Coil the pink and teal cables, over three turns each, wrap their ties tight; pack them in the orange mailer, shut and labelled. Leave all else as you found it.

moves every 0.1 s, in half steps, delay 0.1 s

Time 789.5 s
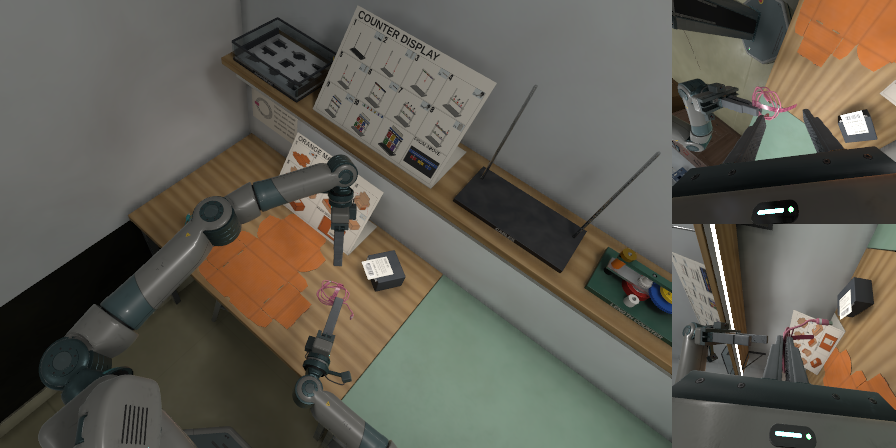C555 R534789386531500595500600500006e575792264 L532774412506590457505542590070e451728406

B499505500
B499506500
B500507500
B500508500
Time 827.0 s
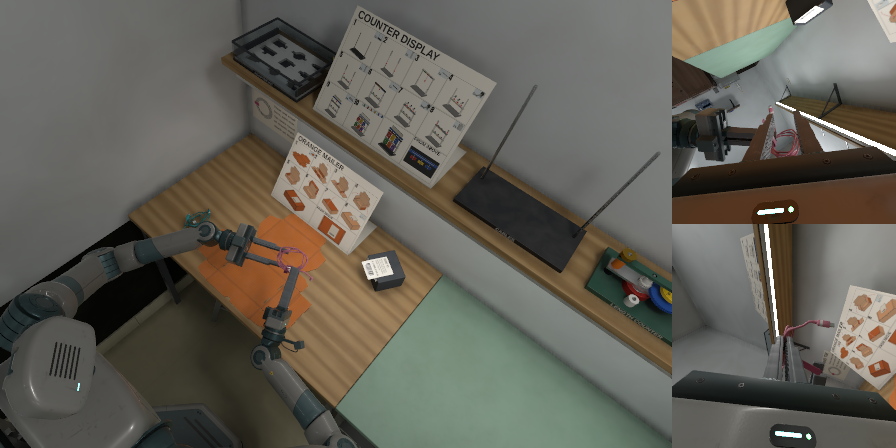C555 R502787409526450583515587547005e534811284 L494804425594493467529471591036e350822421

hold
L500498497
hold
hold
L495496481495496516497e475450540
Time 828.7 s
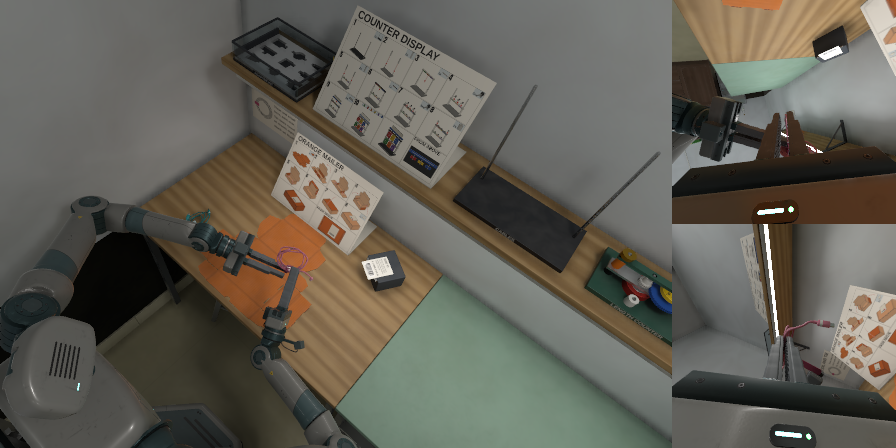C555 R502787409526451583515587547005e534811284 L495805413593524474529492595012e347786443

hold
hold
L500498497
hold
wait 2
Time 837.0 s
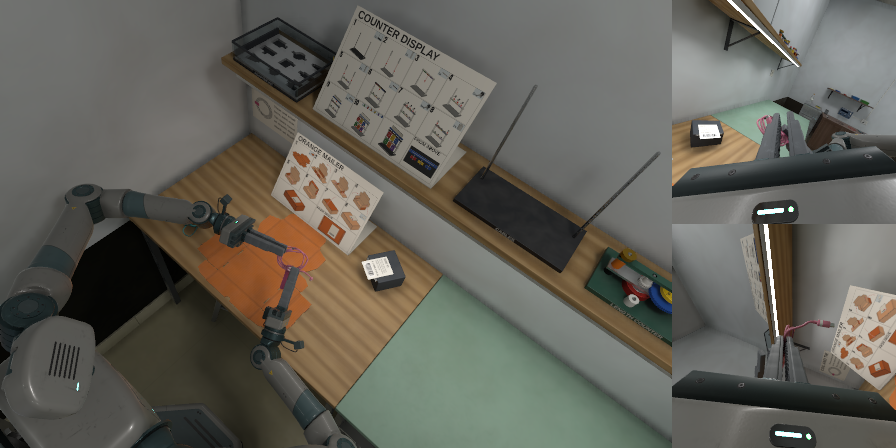C555 R502787409527450583515587547005e534811285 L493775415591504459465456418012e347776447

L485468494623556465500
R499498496 L489470499621558464500e567454511
L493476501619562463500e576448509
L495480504615566466500e585438508
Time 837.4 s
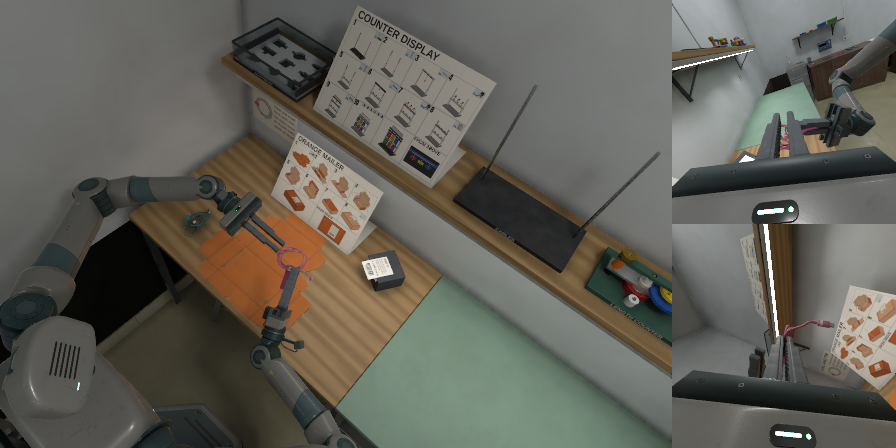C555 R502787409527450583515587547005e534811285 L491770415577524441437528428012e355770448

L499486506612570468540e591436503
L503490508608574469540e593430499
L507496509605578472540
L509502511600582475500
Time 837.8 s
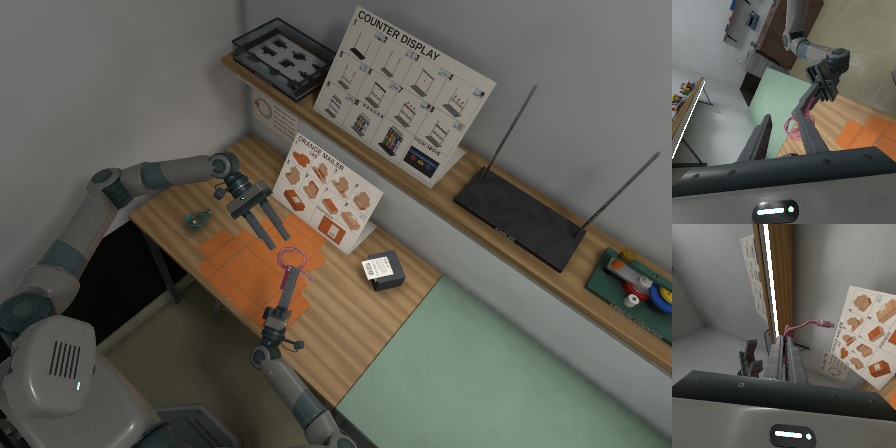C555 R502787409527450583515587547005e534811284 L491767417560551439431572492052e369759449

L512506516598586479500
L515512516593588486500
L518516516589590491500e604424467
L519522515583592499500e603426460
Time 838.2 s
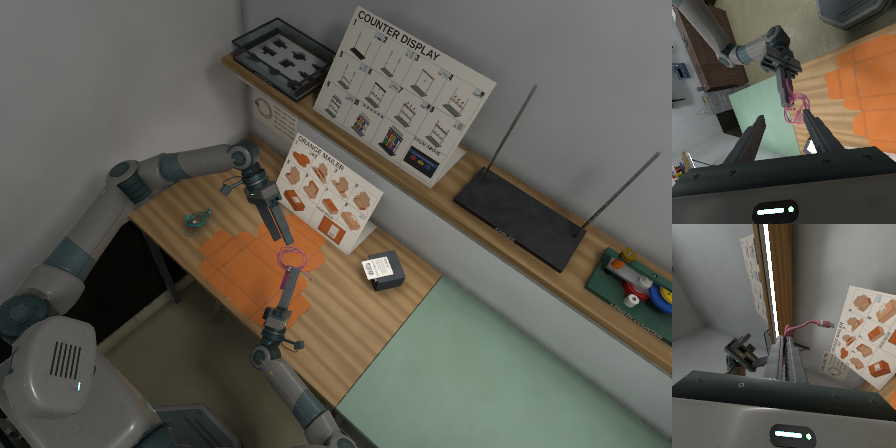C555 R502787409527450583515587547005e534811284 L493768419541577451457564564070e386747446

L521524517578592505500
L522528516573592512500
L521528514564588516500
L515520509544562514500
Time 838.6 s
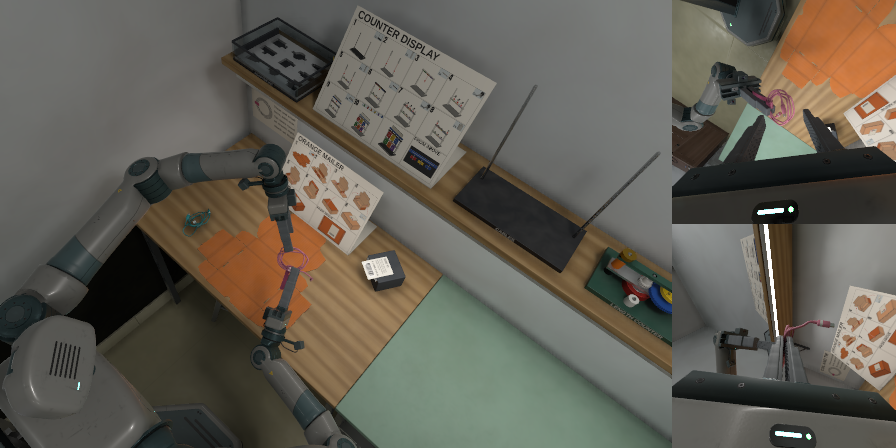C555 R502787409527450583515587547005e533811284 L497773422519595476504524597070e403735439

L505508504523532507500
hold
hold
hold
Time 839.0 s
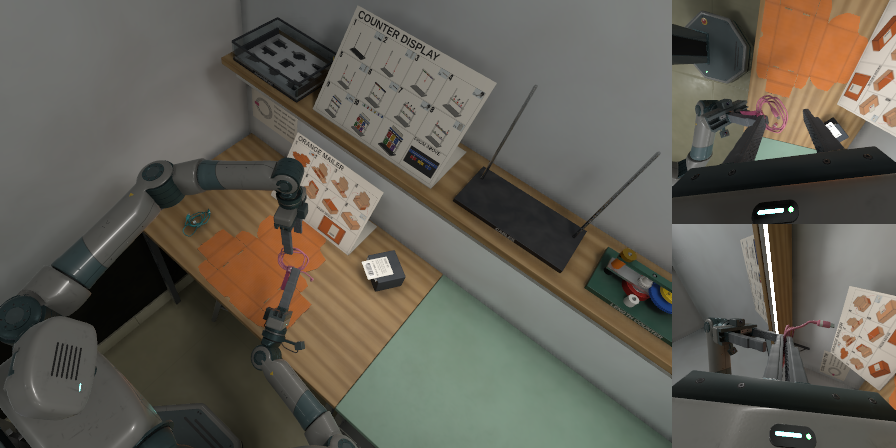C555 R503787408527450583515587547005e533811284 L499775423509599491530506595070e411731434

L497500500
hold
L497500500
L496500501
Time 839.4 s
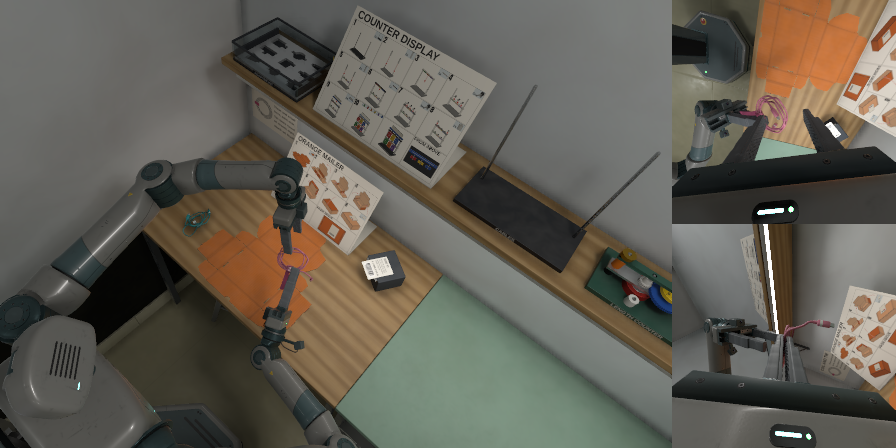C555 R502787409527450583515587547005e533811284 L499775424509599491530506595070e411731434

hold
hold
hold
hold
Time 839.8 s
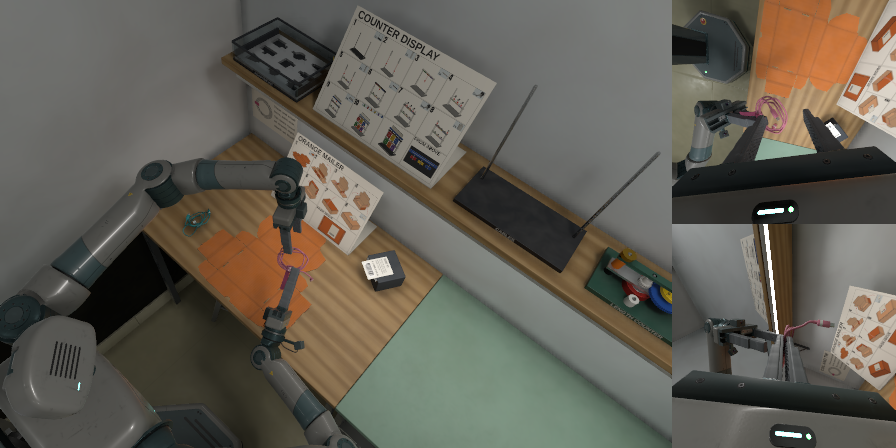C555 R502787409527450583515587547005e533811284 L499776424509599491529506595070e410731434

L490484487486496485492
L480470475472492471484
L470462465462486458500e399548556
L465462461458484456492
L464472457456482456500
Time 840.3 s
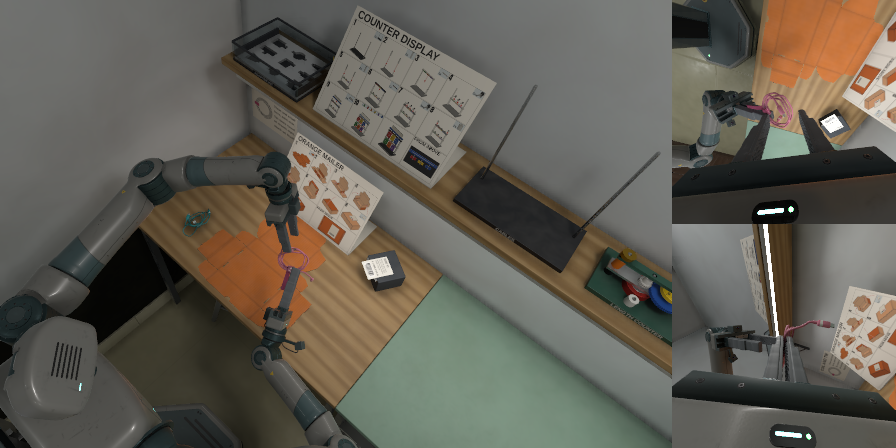C555 R503787408527450583515587547005e534810284 L497772421522595480527514595054e401736440

L466480453454480457492
L468492449452478458500
L469502451452476461496
L470514452450476463500
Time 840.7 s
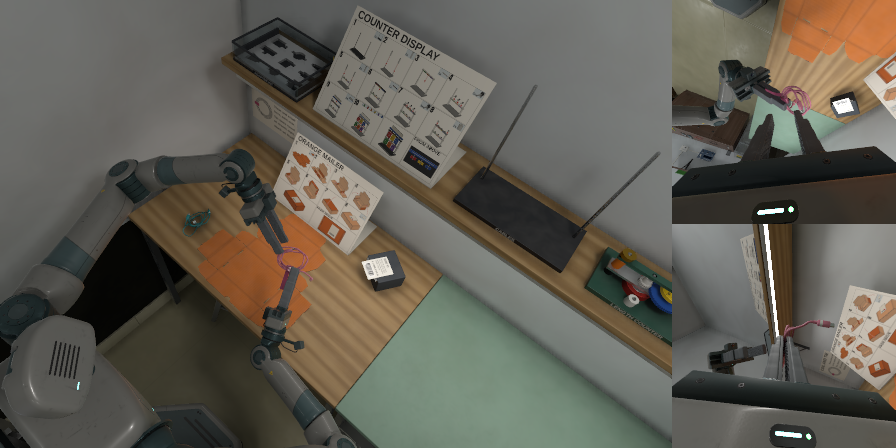C555 R502787409527451583515587547005e533810284 L491769414548579462521532592038e381749448

L472522458450474465500e390612499
L475534461450472465500
L481540466451472467500
L485548471451470467500
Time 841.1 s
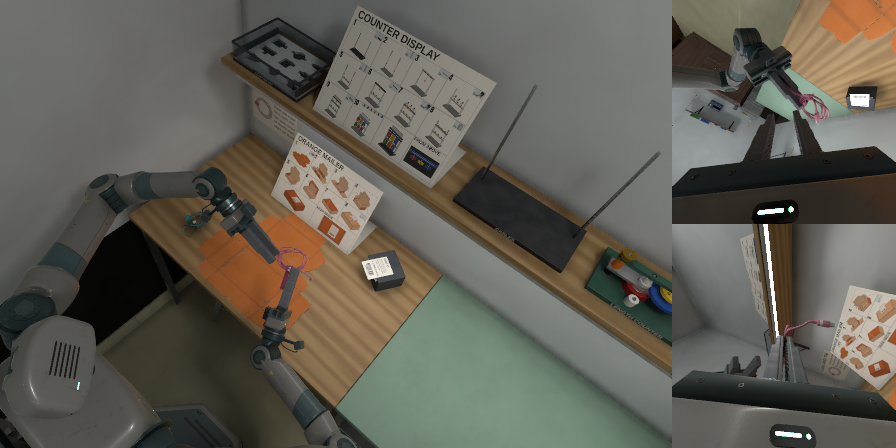C555 R502787409527451583515587547005e534811284 L487772406569554452516554583034e362768448

L491554479450468468500
L496558485449468471500
L499560493449466471500
L507560502451466473500
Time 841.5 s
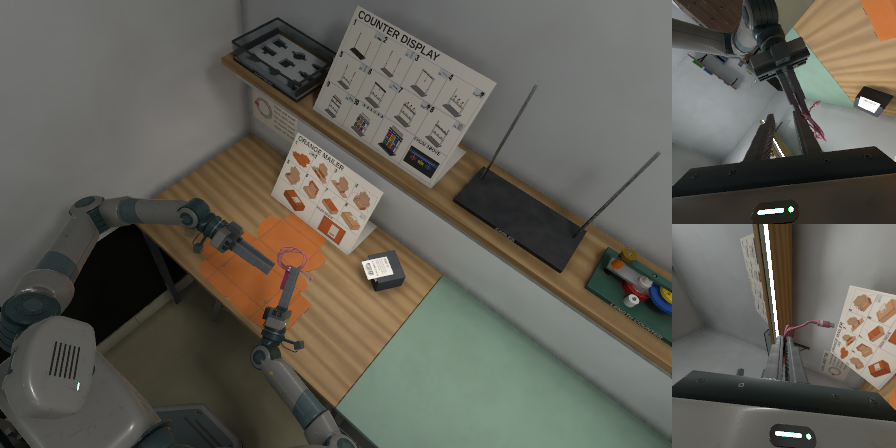C555 R502787409527451583515587547005e534811284 L485782403586525455514573567034e346789442

L512560509455466474500
L517554515468476482500
L522552521
L528546523
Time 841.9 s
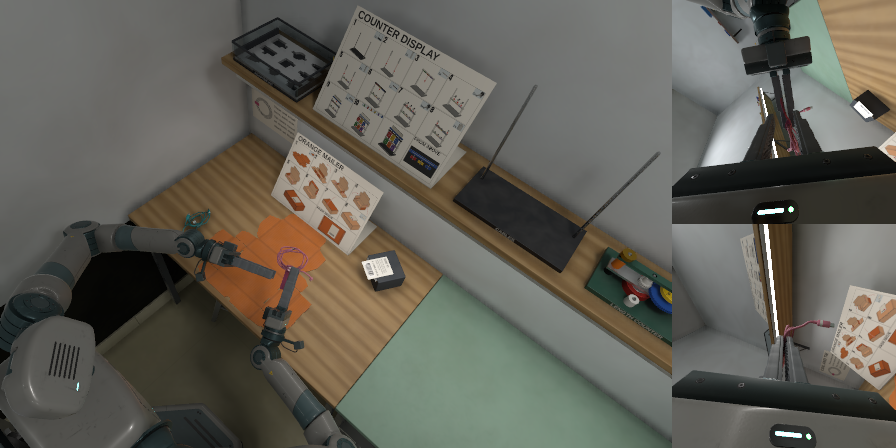C555 R502787409527450583515587547005e534811284 L486792404595501468515587547034e339806432

L534542521
L540528512
L540516502e544510498
L533500494e536496507
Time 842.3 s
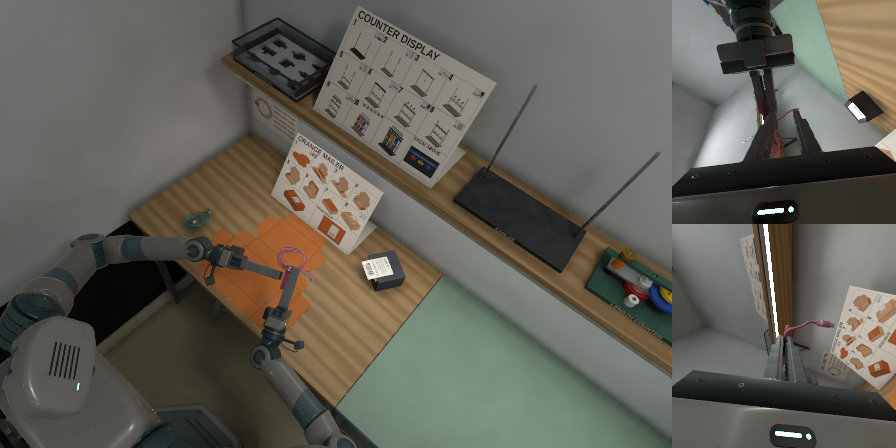C555 R502787409527451583515587547005e534811285 L492800408595499470515588546034e344814427

L523494494
hold
hold
hold
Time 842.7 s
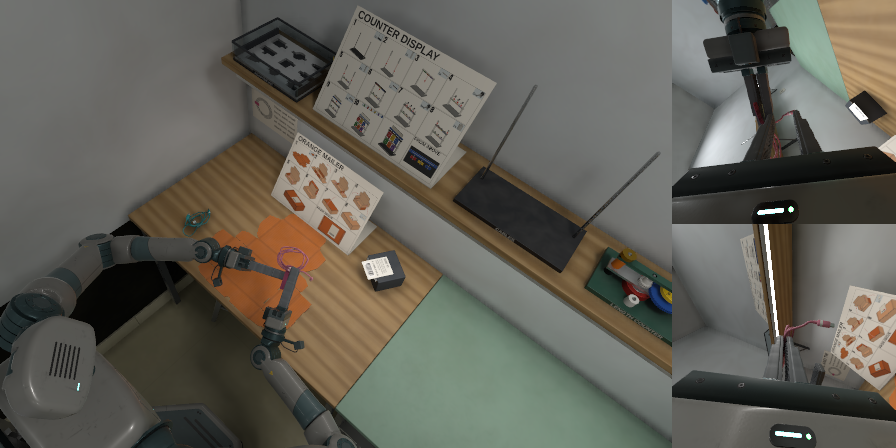C555 R502787409527450583515587547005e534811284 L497800408595499470515588546034e348813428

hold
hold
L499496496
hold
L499494496
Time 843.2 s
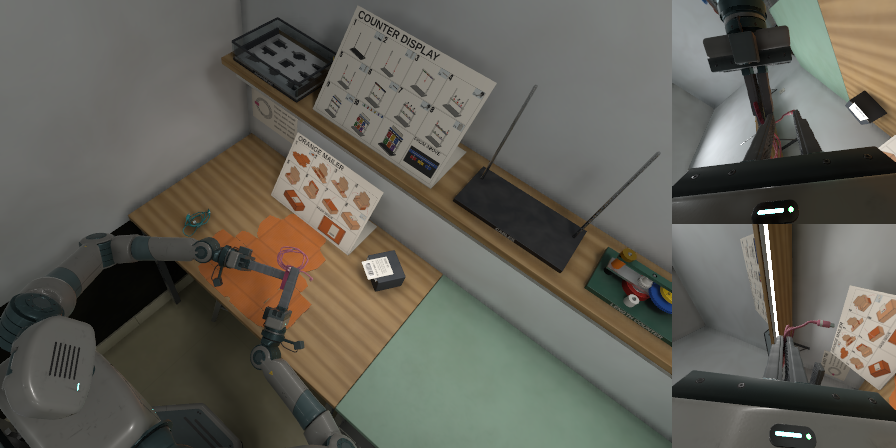C555 R502787409527450583515587547005e534811284 L497800407595499470515588546034e349813428

hold
hold
hold
L501490494
L500482490
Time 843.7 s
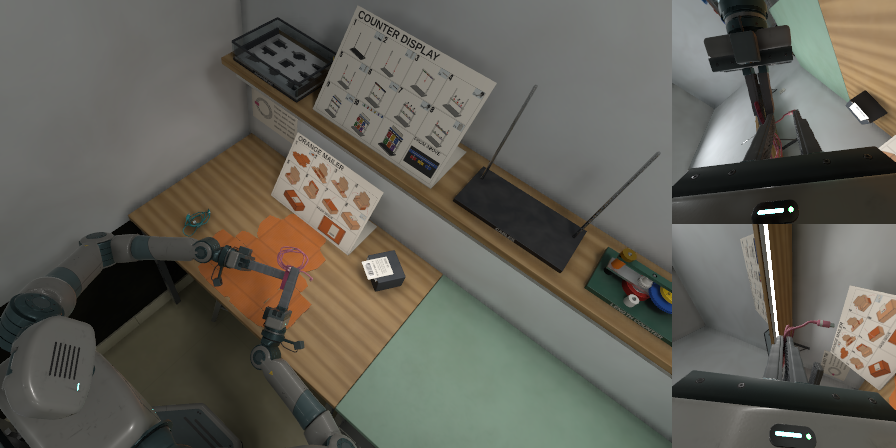C555 R502787409527450583515587547005e534811284 L497800407595499470515588546034e349812429

L500476487
L497472487
L497474487
L496472488
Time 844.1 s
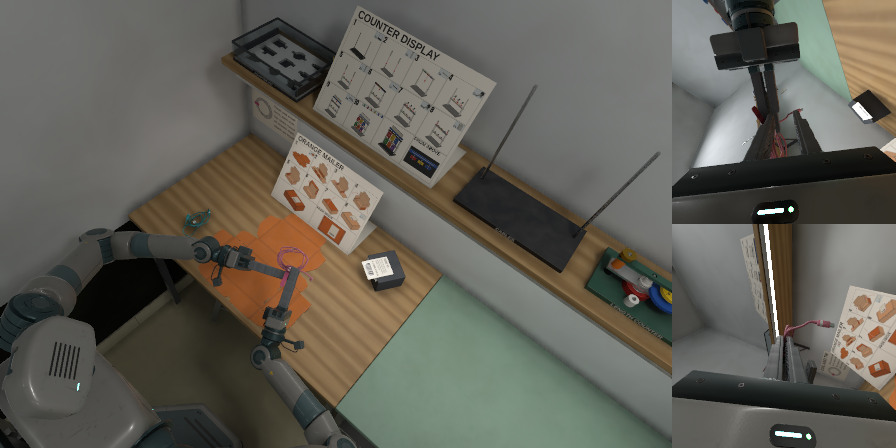C555 R502787409527450583515587547005e534811284 L497797406595500470515588546034e349809431

L497474490
L499474493500500500497e505482514
L502478499
L502482503500500500497
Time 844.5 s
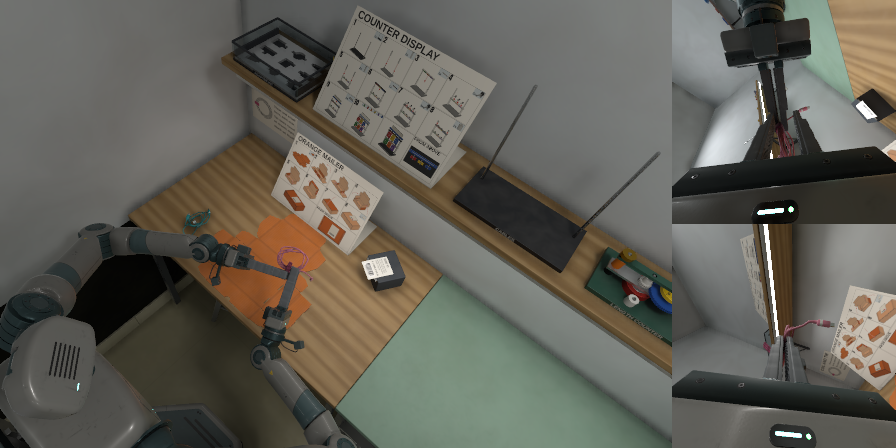C555 R502787409527450583515587547005e534811285 L497793405595500470515588546031e349806433

L503484508
L503484510500500500497
L504484512
L504486512
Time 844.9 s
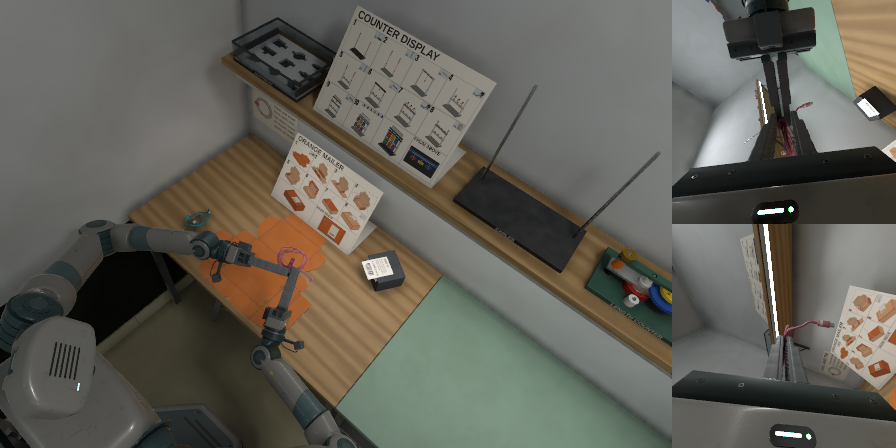C555 R502787409527451583515587547005e534811284 L497790406595500470515588546025e350804435

hold
hold
L499496498
hold
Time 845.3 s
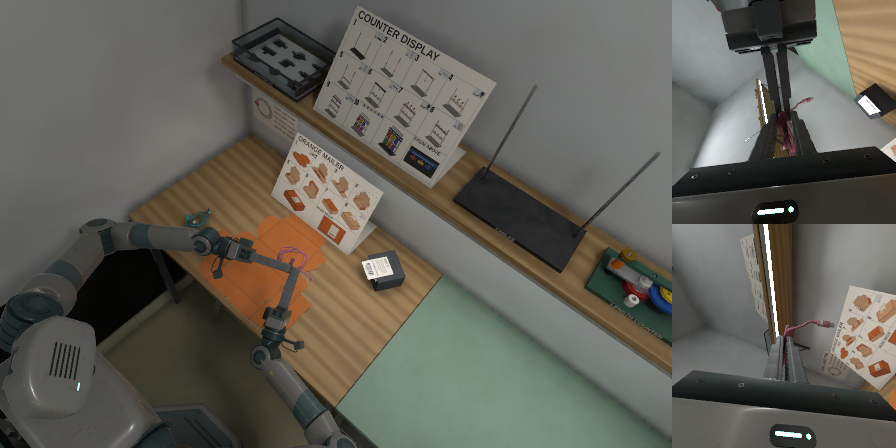C555 R502787409527450583515587547005e534811284 L498788408595500470515588546025e350803435

hold
L500500500
L501500502
L502500503
L502498503500500500496
L500494500
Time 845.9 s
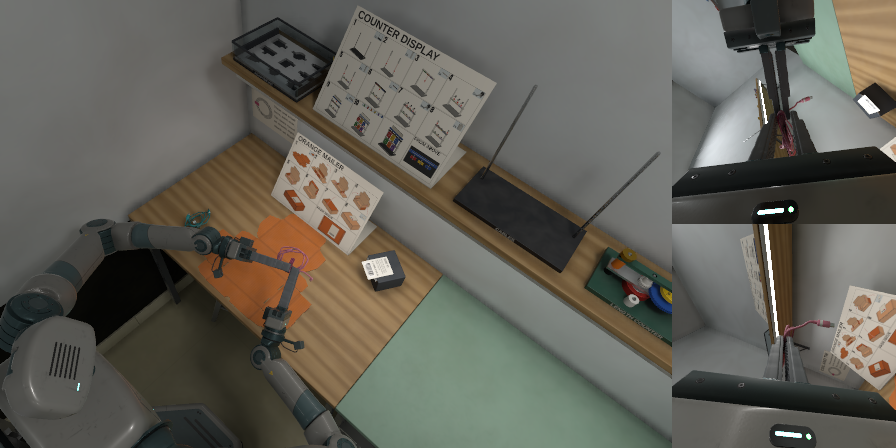C555 R502787409527450583515587547005e534811284 L498789409595500470515588546025e351804435

L499492498500500500496
L496490495
L498492494500500500496
L498492494
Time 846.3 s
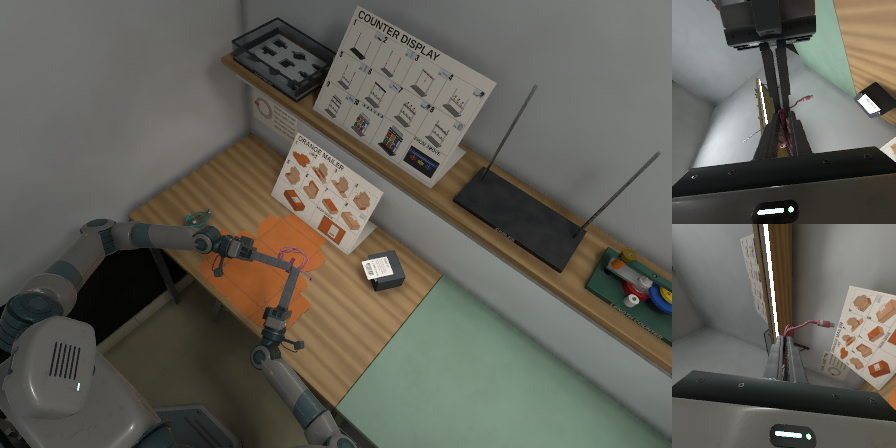C555 R502787409527451583515587547005e534811284 L499788409595500470515588545017e351803435

hold
hold
L499496496502500499496
hold
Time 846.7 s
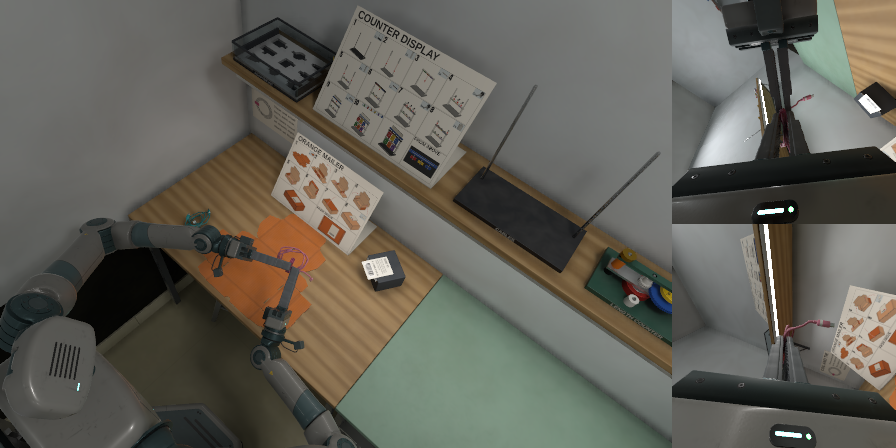C555 R502787409527450583515587547005e534811284 L498787409595500470515588545013e351803435

L499496496500500500497
hold
hold
hold
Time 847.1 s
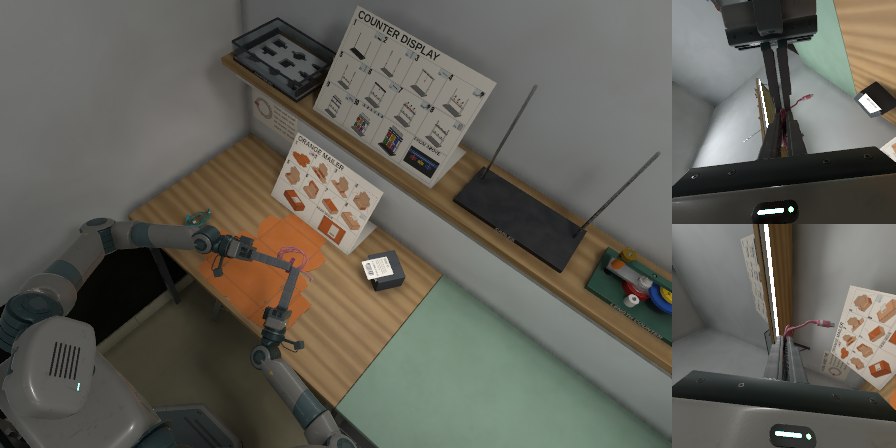C555 R502787409527450583515587547005e534811284 L498787409595500470514588546009e351803436

hold
hold
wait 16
L499496496502500499513
hold
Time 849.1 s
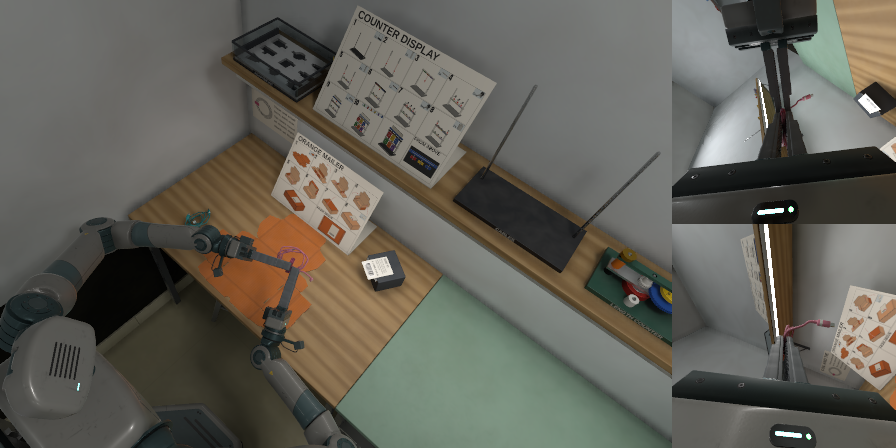C555 R502787409527450583515587547005e534811285 L498787409595500470514588546010e351803436

L498496494500500500500
hold
L499498496494500502504
L499500496475500507500
